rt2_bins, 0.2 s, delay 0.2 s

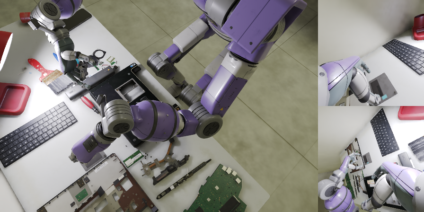R 518 -84 184, -36 93 -6, 52 15 -84, 49, tips 15 3 124, 15 90 125, 7 44 74, -10 40 66. L 653 78 64, 1 -12 -99, -100 3 -2, 47, tips 15 -5 123, 15 -89 123, 7 -43 74, -10 -40 66. Base. Camera 655 340 788, -35 -30 -89, -76 65 8

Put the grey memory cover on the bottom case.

0 135 122 133 127 148 107 125 128 128 128 128 128 128 128 128 128 128 128 128 129 127 118 127 130 128 131 128 128 128 128 128 128 128 128 128 128 128 128 128 128 128
